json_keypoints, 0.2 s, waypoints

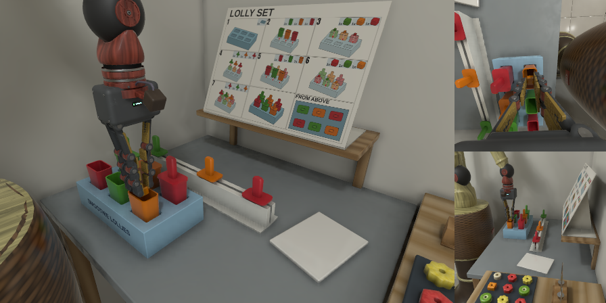R 342 -53 133, 0 0 -100, -99 10 0, 17. Camera 74 -431 394, 75 51 -42, 57 -82 1
{"arm": {"points": [341.4, -52.6, 252.9, 360.2, -55.1, 133.0, 323.5, -51.3, 132.9]}}

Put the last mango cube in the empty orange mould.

{"arm": {"points": [343.3, -52.9, 245.9, 364.8, -55.1, 125.8, 321.1, -50.9, 126.0]}}
